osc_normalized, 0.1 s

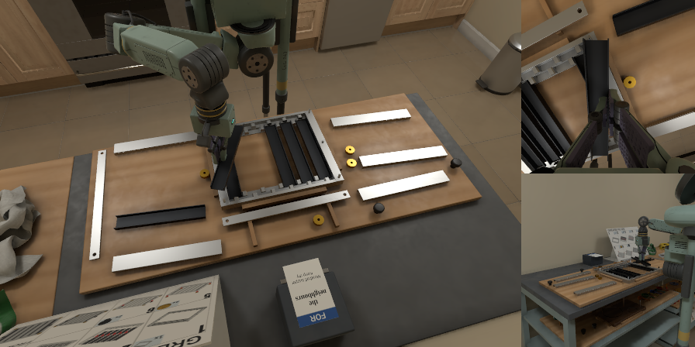R 570 -164 972, 4 -1 -100, -41 -91 0, 1. Base. Camera 1026 -164 1556, -54 12 -84, 24 97 -1

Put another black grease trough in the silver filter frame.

[0.009, 0.130, -0.002, -0.002, -0.013, 0.154, 1.00, 0.000, 0.000, 0.000]
